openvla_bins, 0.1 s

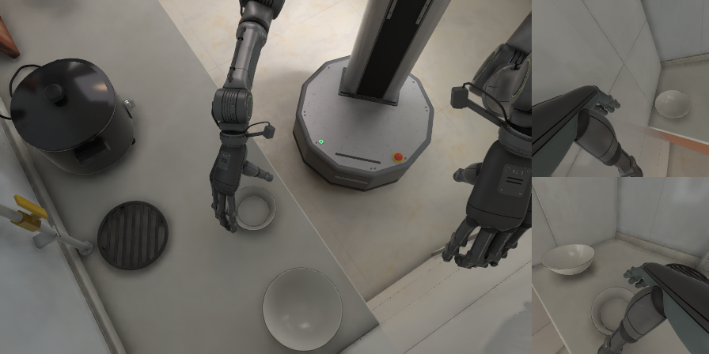R -33 56 1079, 41 55 72, -56 78 -27, 114, tips 18 -15 146, 27 144 139, 5 143 146, -16 139 141, -34 124 122. L 308 61 704, 0 33 95, 22 -92 32, 114, tips 18 13 147, 25 -124 148, 5 -124 149, -15 -125 145, -33 -123 122. Camera 1918, 0 -33 -94

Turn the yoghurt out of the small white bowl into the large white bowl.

130 131 132 128 128 128 255 128 128 128 128 128 128 128 128 128 128 128 128 128 128 128 128 128 128 128 128 128 255 128 128 128 128 128 128 128 128 128 128 128 128 128 128 128
